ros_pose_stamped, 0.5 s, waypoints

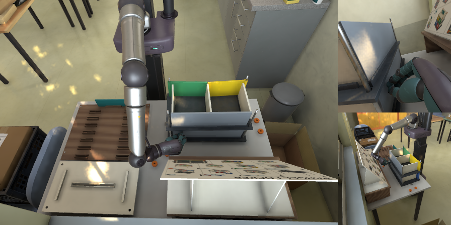R 468 206 82, -79 37 -49, 25 92 29, 0, tips 15 42 124, 24 50 125, 6 51 125, -10 41 60, -22 40 55. Base. Camera 921 216 917, -57 -7 -82, -3 100 -6
pose: {position: {x: 0.4680, y: 0.2056, z: 0.0818}, orientation: {x: -0.042, y: -0.863, z: -0.189, w: 0.467}}
gripper: {position: 0.0000}
thumb: {thumb_x: 0.0152, thumb_y: 0.0421, thumb_z: 0.1243}
index: {index_x: 0.0240, index_y: 0.0503, index_z: 0.1253}
middle: {middle_x: 0.0063, middle_y: 0.0509, middle_z: 0.1251}
ring: {ring_x: -0.0098, ring_y: 0.0408, ring_z: 0.0601}
little: {little_x: -0.0216, little_y: 0.0401, little_z: 0.0549}
base: {forward: 0.0000, left: 0.0000, turn_left: 0.000}

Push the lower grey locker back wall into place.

pose: {position: {x: 0.4658, y: 0.2056, z: 0.0813}, orientation: {x: -0.041, y: -0.863, z: -0.189, w: 0.467}}
gripper: {position: 0.0006}
thumb: {thumb_x: 0.0151, thumb_y: 0.0458, thumb_z: 0.1230}
index: {index_x: 0.0234, index_y: 0.0481, index_z: 0.1245}
middle: {middle_x: 0.0061, middle_y: 0.0493, middle_z: 0.1244}
ring: {ring_x: -0.0099, ring_y: 0.0404, ring_z: 0.0602}
little: {little_x: -0.0213, little_y: 0.0400, little_z: 0.0551}
base: {forward: -0.0001, left: 0.0001, turn_left: 0.000}
